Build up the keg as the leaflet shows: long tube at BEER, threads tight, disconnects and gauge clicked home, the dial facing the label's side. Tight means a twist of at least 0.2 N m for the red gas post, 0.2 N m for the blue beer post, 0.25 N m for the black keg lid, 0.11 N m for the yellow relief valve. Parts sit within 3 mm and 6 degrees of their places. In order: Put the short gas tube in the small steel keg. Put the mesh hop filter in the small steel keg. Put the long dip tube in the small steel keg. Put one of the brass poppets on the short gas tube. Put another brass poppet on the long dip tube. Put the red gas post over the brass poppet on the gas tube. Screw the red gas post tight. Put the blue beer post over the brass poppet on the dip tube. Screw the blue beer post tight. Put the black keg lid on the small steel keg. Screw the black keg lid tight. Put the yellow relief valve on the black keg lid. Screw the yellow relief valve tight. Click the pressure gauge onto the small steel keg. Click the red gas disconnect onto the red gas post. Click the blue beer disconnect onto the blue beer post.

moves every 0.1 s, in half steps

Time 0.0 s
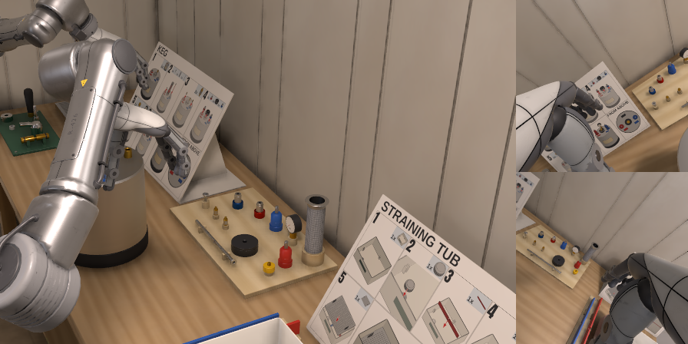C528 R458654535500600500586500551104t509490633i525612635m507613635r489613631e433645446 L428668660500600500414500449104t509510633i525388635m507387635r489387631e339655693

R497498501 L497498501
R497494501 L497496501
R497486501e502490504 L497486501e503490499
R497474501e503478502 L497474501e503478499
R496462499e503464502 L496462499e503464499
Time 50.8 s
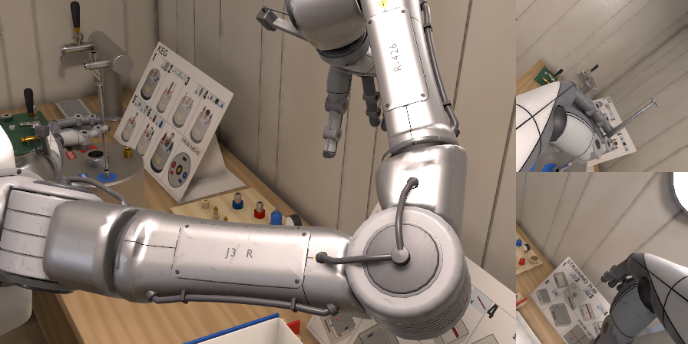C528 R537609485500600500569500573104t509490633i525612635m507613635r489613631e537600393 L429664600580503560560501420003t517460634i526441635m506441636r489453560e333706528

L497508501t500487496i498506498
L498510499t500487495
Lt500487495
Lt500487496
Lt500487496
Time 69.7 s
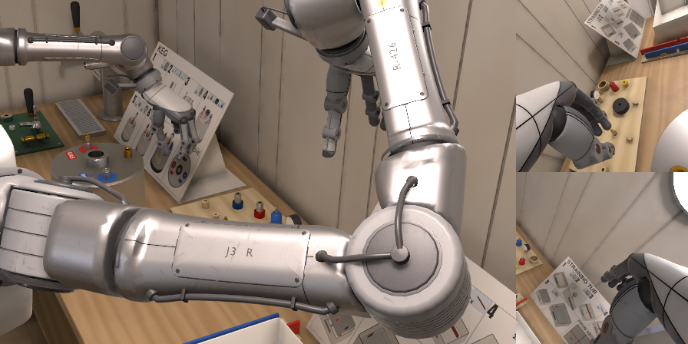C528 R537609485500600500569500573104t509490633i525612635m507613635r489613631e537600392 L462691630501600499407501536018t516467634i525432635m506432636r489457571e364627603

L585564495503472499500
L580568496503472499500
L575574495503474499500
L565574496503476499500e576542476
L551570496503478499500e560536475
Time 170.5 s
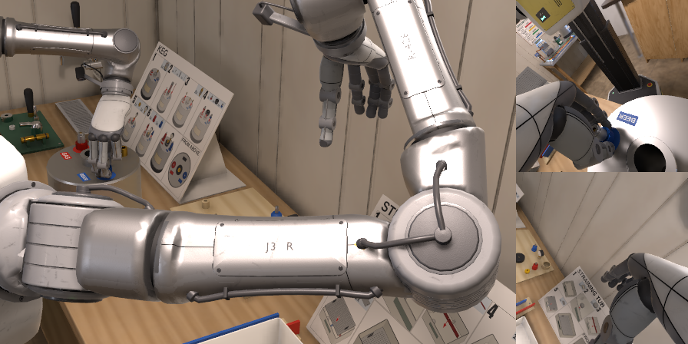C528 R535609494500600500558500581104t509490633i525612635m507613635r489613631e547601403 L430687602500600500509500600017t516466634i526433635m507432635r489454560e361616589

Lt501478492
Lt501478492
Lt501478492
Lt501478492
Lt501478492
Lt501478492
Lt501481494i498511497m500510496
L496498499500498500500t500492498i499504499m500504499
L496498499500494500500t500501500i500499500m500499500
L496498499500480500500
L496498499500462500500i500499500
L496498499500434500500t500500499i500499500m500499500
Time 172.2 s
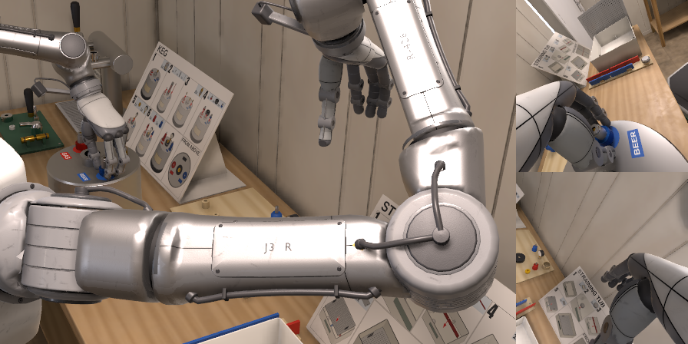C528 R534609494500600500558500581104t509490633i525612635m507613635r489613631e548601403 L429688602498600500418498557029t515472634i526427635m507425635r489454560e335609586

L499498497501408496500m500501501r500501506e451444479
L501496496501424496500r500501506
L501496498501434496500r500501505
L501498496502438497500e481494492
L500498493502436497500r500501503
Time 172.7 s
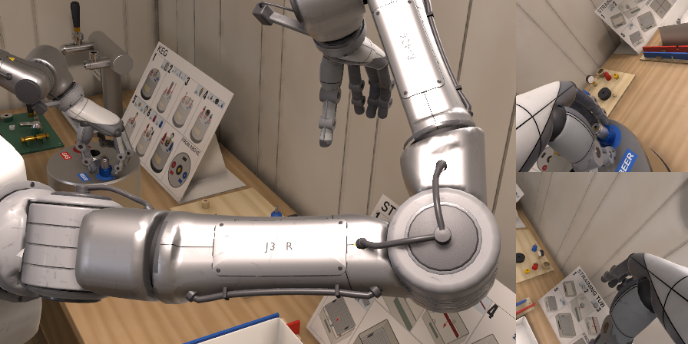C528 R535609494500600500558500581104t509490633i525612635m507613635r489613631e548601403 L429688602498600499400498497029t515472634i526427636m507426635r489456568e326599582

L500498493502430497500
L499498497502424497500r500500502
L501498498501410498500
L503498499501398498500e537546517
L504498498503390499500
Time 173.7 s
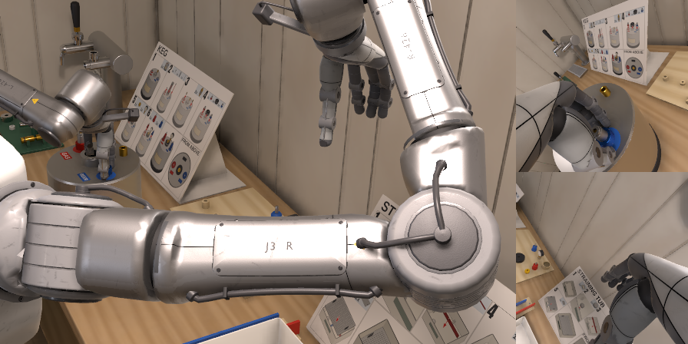C528 R535609494500600500558500581104t509490633i525612635m507613635r489613631e548601403 L430687601501600500514499401029t515472634i526427636m507427635r489456571e345618588

hold
hold
hold
hold
hold
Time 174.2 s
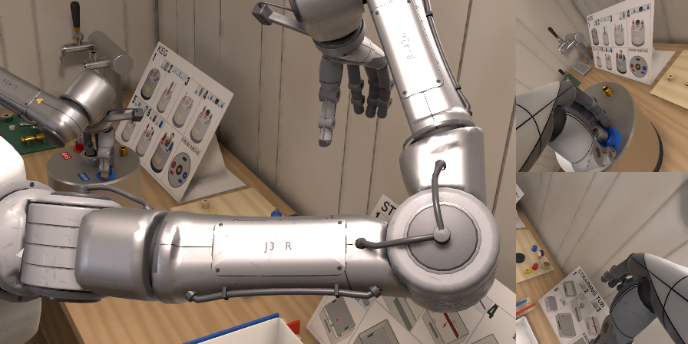C528 R534609494500600500558500581104t509490633i525612635m507613635r489613631e548601403 L430687601500600500516500401029t515472634i526427636m507427635r489456571e347618588

hold
L497500501
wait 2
Lm500499500
Lt500497500i499504500m500503500
Lt501494500i499506500m500505500
L498498499500502500500
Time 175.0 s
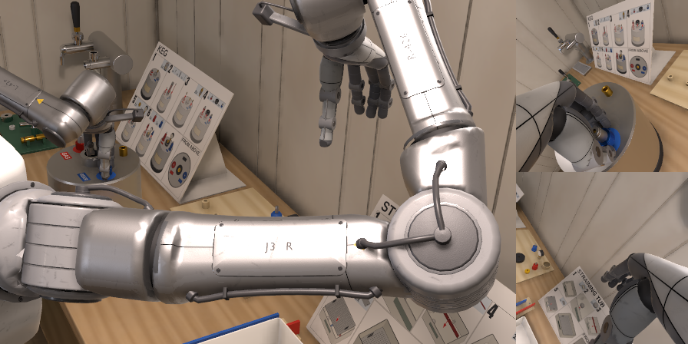C528 R534609494500600500558500581104t509490633i525612635m507613635r489613631e548601403 L430687602500600500516500401024t515470634i525430636m507430635r489456571e347618588

Lt500501500i500506500m500505500
L498498499500504500500t500500499i500503500m500501500
L498498499498508499500t501491497i500504498m500504498r500500499
L497498498498520499500t502480494i499507497m499507496r500500497
L497498498501538498500t503475492i498511496m499511495
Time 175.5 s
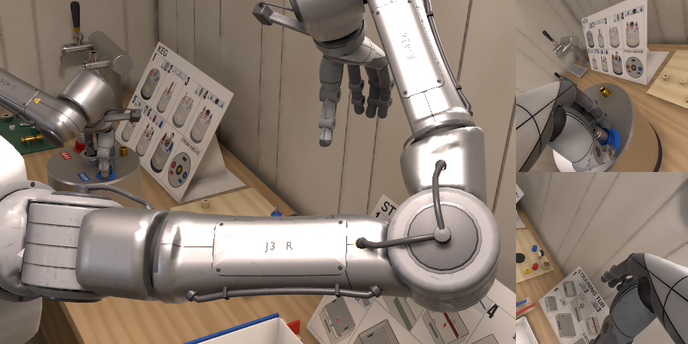C528 R534609494500600500558500581104t509490633i525612635m507613635r489613631e548601403 L430687602500600499509499400019t516468633i526433635m507433635r489456570e345618588

L497498498501564498500t502476493r500500497
L496498499500588500500t502477493r500500497e425474483
L496498499500602500500t502478493r500500497
L496498499499608497500t502478492r500500497
L494498501499608497500t502478493r500499497
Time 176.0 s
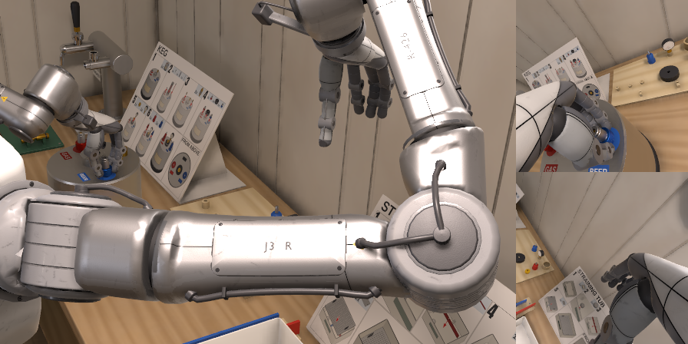C528 R534609494500600500558500581104t509490633i525612635m507613635r489613631e548601403 L430688601499600500445499416017t516467634i525433635m506433635r489456566e327612584

L494498501498604499500t502478493r500499497e467452485
L494498501498594499500t501478493i498512496r500499497
L497498501499576497500t501479493e522434500
L496498502499562497500t501479493r500499498
L495498504500554500500t501479493
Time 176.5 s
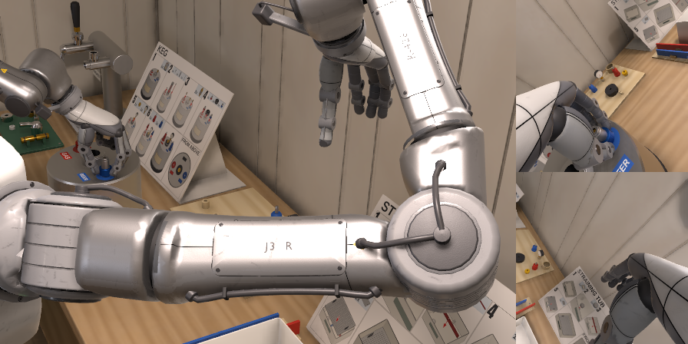C528 R534609494500600500558500581104t509490633i525612635m507613635r489613631e548601403 L429688601500600500401500489017t516466634i525433635m506433635r489455561e327598582

L497498505500556500500t501479493r499498499e534494511
L498500503500566500500t501479493e519548515
L496498502500574500500t501479493e519570518
L496498502499584502500t501479493
L498498503497596501500t501480493
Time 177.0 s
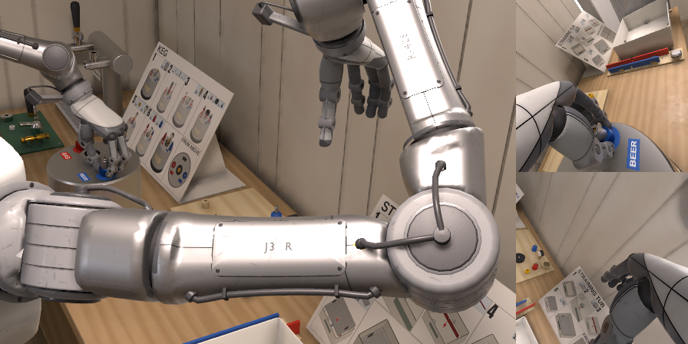C528 R534609494500600500558500581104t509490633i525612635m507613635r489613631e548601403 L429688602500600501409499541017t516465634i526432636m506432635r488453560e333605585

L499498502497604501500t500481493i498514495
L499498502500608500500t500481493e599540521
L499498502500608500500t500481493
L500498500501608503500t500481493e610520511
L498498499501586503500t500481493
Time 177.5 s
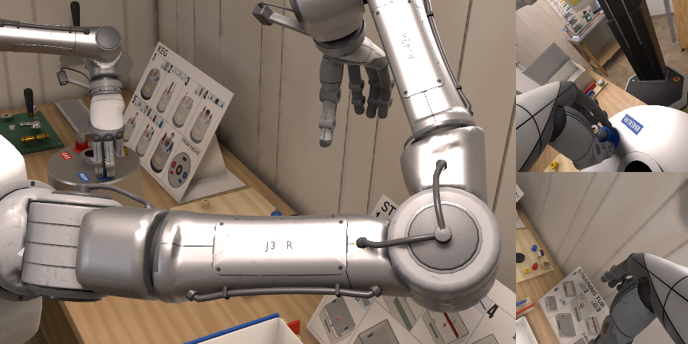C528 R535609494500600500558500581104t509490633i525612635m507613635r489613631e548601403 L429688602502600500479500598017t516465633i526432635m506432635r488453560e355615589

L497498501501544503500t500481493
L497498501501514503500t500480493
Lt500480493
Lt500480493
L497498501500498500500t500490497i498507498m500506498
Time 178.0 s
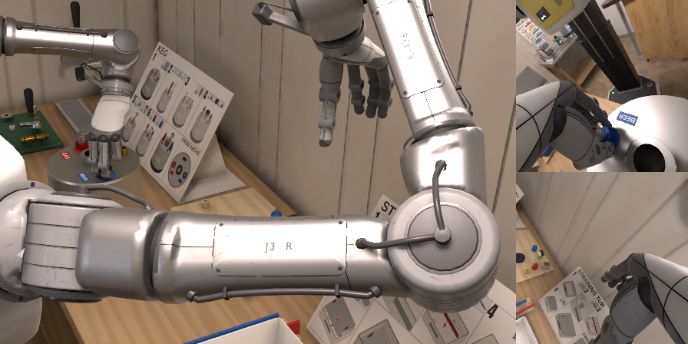C528 R534609494500600500558500581104t509490633i525612635m507613635r489613631e547601403 L429688602500600500508500600017t516465633i526433635m506432635r488453560e361616589

L497498501500496500500t500501500i500501500m500501500
L497498501500486500500i500499500m500499500
L496498499500470500500
L496498499500444500500t500501500i500499500m500499500e460492499
L497500498500414500500
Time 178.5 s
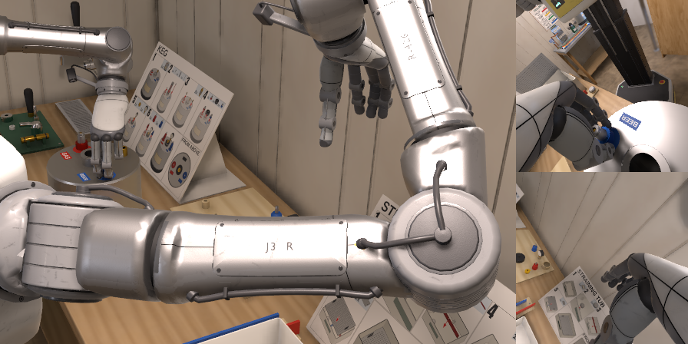C528 R535609494500600500558500581104t509490633i525612635m507613635r489613631e548601403 L429688602499600500486500599021t516467634i527431636m506430636r488453560e356615589

L497498498501396498500t499504500i500496500m500497500e410478490
L494498498501390498500m500497499
L495496497499390497500t500502500i500497499e408466479
L497498498499392497500t500501500m500499500r500501503
L499496497501404496500i499500500r500502505e447446479
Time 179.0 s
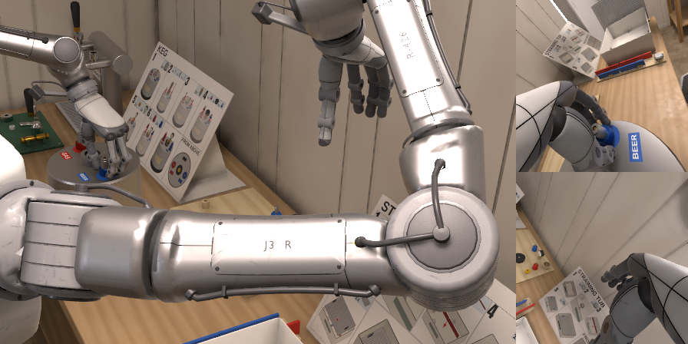C528 R534608494500600500558500581104t509490633i525612635m507613635r489613631e547601403 L429688602498600500416498554028t515471634i527427635m506427635r488453560e333606585

L501498496501422496500t500501500r500501506
L501496496502434497500r501502505e484456487
L499498494501442498500m501500500r501502504
L498498492499440497500r501502504
L498500492499434497500
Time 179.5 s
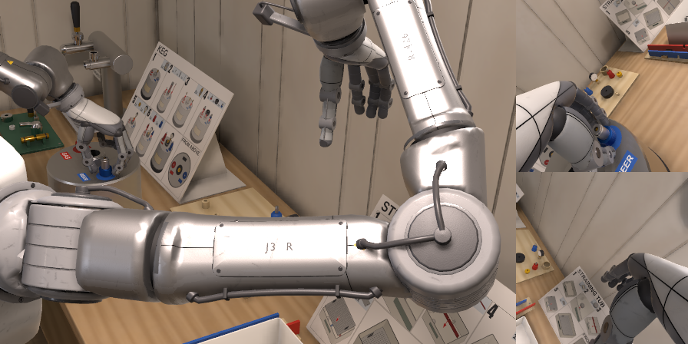C528 R535609494500600500558500581104t509490633i525612635m507613635r489613631e548601403 L429688602498600499401498486029t515471634i526427635m507427635r489457569e327599582

L499500494502428497500t500501501r500500502e478552500
L499498497502418497500
L502498497501402498500
L501500498503392499500r500500501e549546521
L503498499503388499500
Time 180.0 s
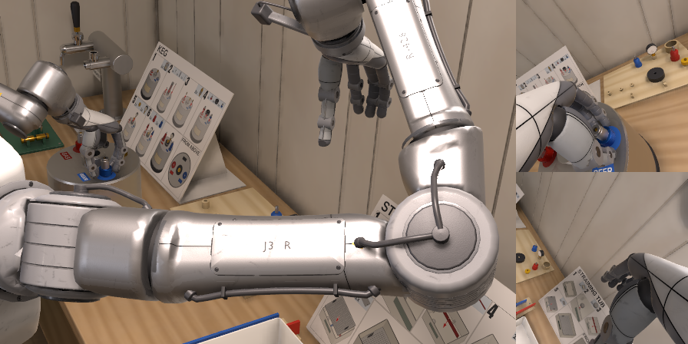C528 R534609494500600500558500581104t509490633i525612635m507613635r489613631e548601403 L429688601500600499441499419030t515473635i526427635m507427635r489457571e328611584

L503498499503388499500
L502498497502388501500e608526526
L501498496502414504500
L499496497502456504500
L497498498
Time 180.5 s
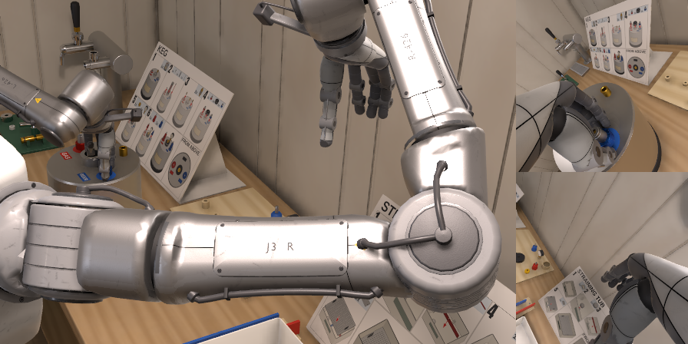C528 R535609494500600500558500581104t509490633i525612635m507613635r489613631e548601403 L430688601501600500516500401029t515473635i526427635m507427635r490457571e347617588

hold
Lm500499500
hold
Lt501497500i500502500m500501500
Lt501494500i500505500m500504501
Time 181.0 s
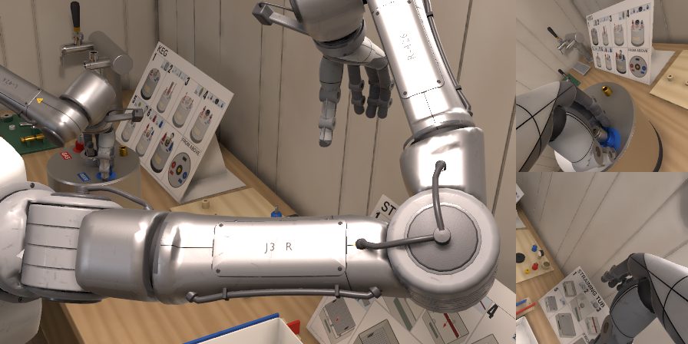C528 R534609494500600500558500581104t509490633i525612635m507613635r489613631e548601403 L430687601500600500516500401029t515472635i526427635m507427635r490457571e347617588

Lt501494500
L497500498500502500500t501494500i500505500m500505500
L498498499500504500500t500500499i500505500m500505500
L497498501500506500500t501492498i499503499m500504498r500500499
L497500501500510500500t502483494i499506497m499507496r500500497
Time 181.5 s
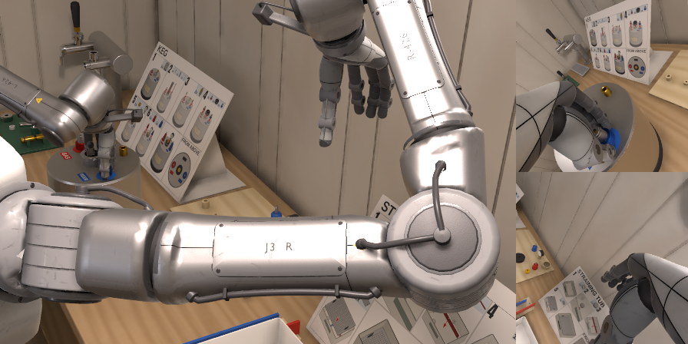C528 R534609494500600500558500581104t509490633i525612635m507613635r489613631e548601403 L430687602500600500514500401020t515469635i526433636m507433636r490457571e347617588

L497500498500528500500t503473491i498509496m499510495
L497498498500550500500t503474491r500500497
L496498499499576497500t502476492r500500497e431480485
L496498499499596497500t502476492i499510497m500510496r500500497
L496498499499608497500t502476492r500500497
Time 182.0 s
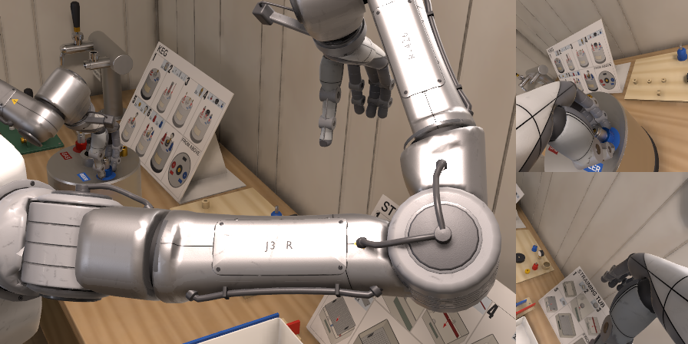C528 R534609494500600500558500581104t509490633i525612635m507613635r489613631e548601403 L430688601499600500462499407017t516466634i525433635m506433635r490457566e334613586

L496498499498610499500t502477492r500500497
L496498499498608499500t502477492r500499497e457456481
L496500499499602497500t502477492r500499497
L496498499499586497500t501477492
L497498501499566497500t501477492r500499498e537432503
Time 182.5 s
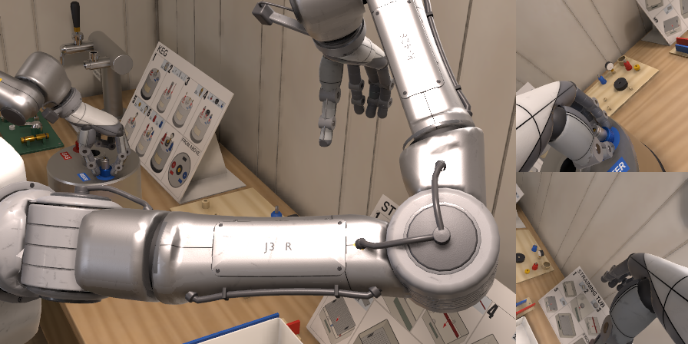C528 R534609494500600500558500581104t509490633i525612635m507613635r489613631e548601403 L429688601499600500404499474017t516466634i526433635m507432635r490456562e325602582

L496498502498554499500t501478492
L496498502500552500500t501478492r499499499e540470508
L498498503500558500500t501478492r499498499e517528511
L497498501500566500500t501478492e507564514
L497498501497572501500t501478492
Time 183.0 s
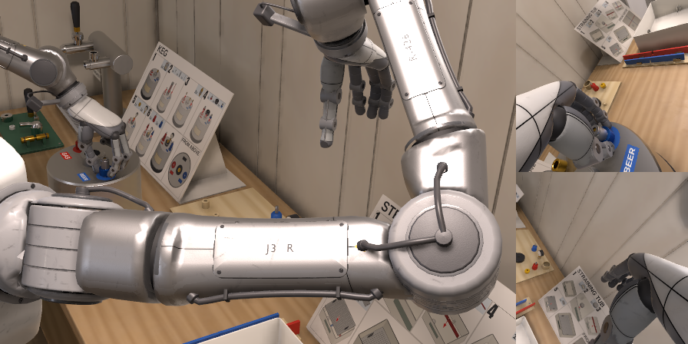C528 R535609493500600500558500581104t509490633i525612635m507613635r489613631e548601403 L429688602500600501403500525017t516465634i526432635m507432635r489453560e331599583

L497498501497584501500t501478492i497511496
L499498502499598502500t501479492i497512496m499512495
L500498500500608500500t501479493e591546522
L500498500499610502500t501479493
L500498500499610502500t500479493e612526512
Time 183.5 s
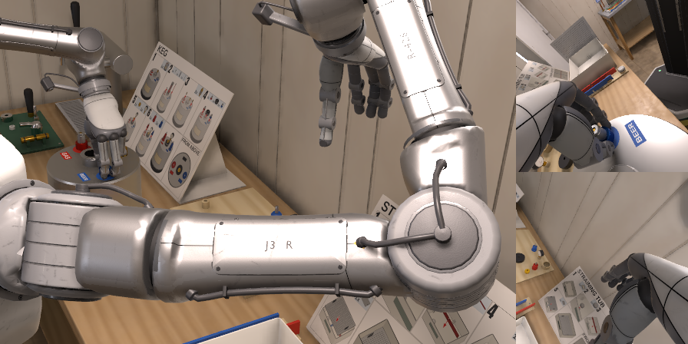C528 R534609494500600500558500581104t509490633i525612635m507613635r489613631e548601403 L429688602501600500457500590017t516465634i525432635m506432635r489453560e347612588

L498498499499606502500t500479493
L498498499501574503500t500479492
L498498499501532503500t500479492
Lt500479492
L496498499t500479492
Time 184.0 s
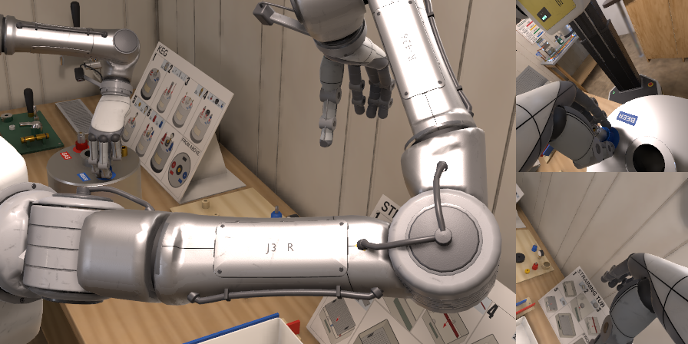C528 R534609494500600500558500581104t509490633i525612635m507613635r489613631e548601403 L429688602500600500508500600017t516465634i525432635m506432635r489453560e361615589

Lt500479492
Lt500479492
Lt500487496i499507498m500507497
L496498499500498500500t500498500i500501500m500501500
L496498499500490500500t500501500i500499500m500499500
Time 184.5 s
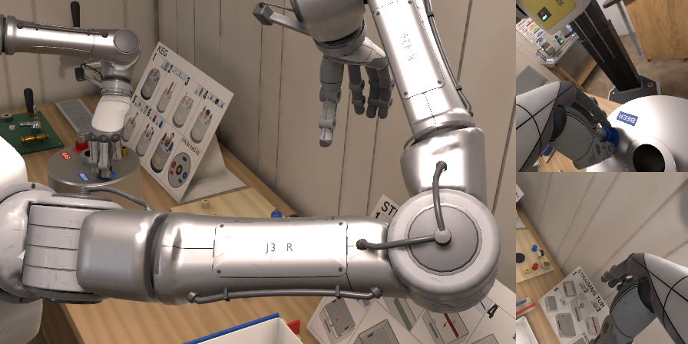C528 R535609494500600500558500581104t509490633i525612635m507613635r489613631e548601403 L429688602500600500507500600018t516466634i525432635m506432635r489453560e361615589

L496498499500474500500e487496501
L497498498500450500500t500500499i500499500m500499500
L497498498501420498500t500501500i500499500e435486497
L496498499501398498500t499503500i500496500m500497500
L496498499501390498500t499504500i499496499m500496499e406472485
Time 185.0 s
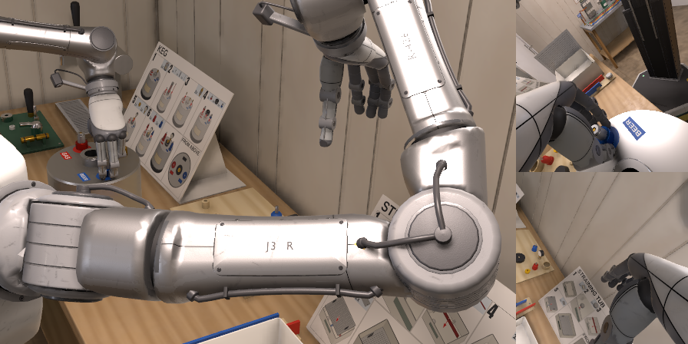C528 R535609494500600500558500581104t509490633i525612635m507613635r489613631e547601403 L429688602499600500464499593023t516468634i525429635m506429636r489453560e348611588

L497498498499390497500t500503500
L498498496499392497500t500501500i500499500m500499500e424454478
L498498496502400497500t500501500r500502505
L499496497502418497500i501501500r501503507e471442483
L501496496501432496500i500501500m501500500
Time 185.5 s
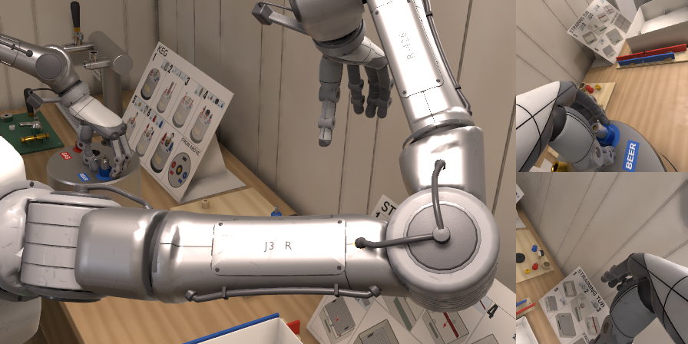C528 R534609494500600500558500581104t509490633i525612635m507613635r489613631e548601403 L429688602498600500404498526029t515471634i525426635m506426635r489454562e331599583

L501498496501440496500r500501504e482484491
L499500490499440497500e466536494
L498500492499432497500r500500503e453580495
L498498496502422497500
L498498499502410497500r500500503
